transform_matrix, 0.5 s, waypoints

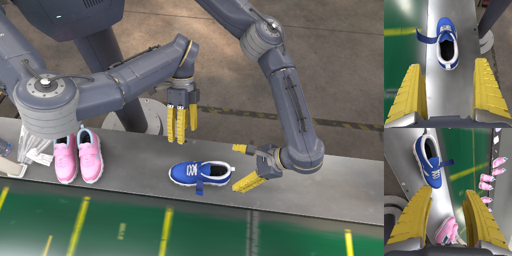R 518 114 220, 58 -29 -76, 44 -67 59, 71. L 667 229 117, -33 -55 -77, -86 52 0, 105. Camera 800 -1 952, -36 19 -91, 46 89 0
right matrix: 0.685 0.443 0.578 0.518 0.681 -0.671 -0.294 0.114 0.257 0.595 -0.761 0.220; gripper: 0.071
left matrix: -0.397 -0.855 -0.334 0.667 -0.656 0.518 -0.549 0.229 0.642 0.001 -0.766 0.117; gripper: 0.105

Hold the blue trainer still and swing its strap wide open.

right matrix: 0.691 0.443 0.571 0.499 0.678 -0.671 -0.300 0.120 0.251 0.595 -0.764 0.228; gripper: 0.070
left matrix: -0.397 -0.854 -0.336 0.685 -0.655 0.520 -0.547 0.258 0.642 0.003 -0.766 0.147
